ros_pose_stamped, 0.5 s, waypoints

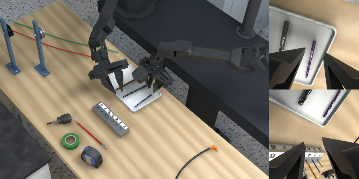R 513 -55 80, 1 60 -80, -72 56 42, 24. L 392 5 51, 15 -2 -99, 2 100 -2, 27. Camera 1212 763 1383, -44 -46 -77, -75 66 3
right_pose: {position: {x: 0.5132, y: -0.0547, z: 0.0795}, orientation: {x: -0.369, y: 0.874, z: 0.291, w: 0.126}}
right_gripper: {position: 0.0244}
left_pose: {position: {x: 0.3917, y: 0.0055, z: 0.0511}, orientation: {x: 0.009, y: 0.997, z: -0.010, w: 0.074}}
left_gripper: {position: 0.0269}

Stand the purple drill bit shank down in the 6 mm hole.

right_pose: {position: {x: 0.5134, y: -0.0546, z: 0.0794}, orientation: {x: -0.369, y: 0.874, z: 0.291, w: 0.126}}
left_pose: {position: {x: 0.3936, y: 0.0033, z: 0.0459}, orientation: {x: 0.005, y: 0.997, z: -0.010, w: 0.075}}
left_gripper: {position: 0.0239}
